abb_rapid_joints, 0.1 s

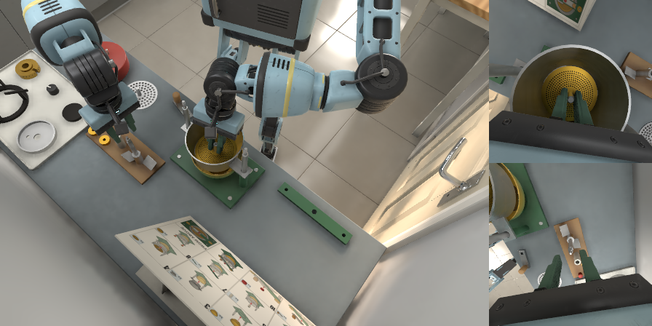R joints 103 31 -100 85 -88 81 -11, 524 -170 174, 0 0 -100, 90 -43 0, 35. L joints 87 20 -91 101 61 -83 76, 458 36 115, 26 -3 -97, -11 -99 0, 13. Torso joints 502. Base. Camera 832 217 884, -42 -11 -90, -32 95 3
T_ROB_R: MoveAbsJ [103.4,30.8,-100.2,84.8,-87.5,80.9,-10.5], vmax, fine, tool0;
T_ROB_R: g_MoveTo 34.8;
T_ROB_L: MoveAbsJ [86.6,20.4,-90.9,101.1,60.5,-83.1,76.4], vmax, fine, tool0;
T_ROB_L: g_MoveTo 13.2;
Set_torso [501.8];
Set_base [0.0,0.0,0.0];

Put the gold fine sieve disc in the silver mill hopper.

T_ROB_L: g_MoveTo 26.2;
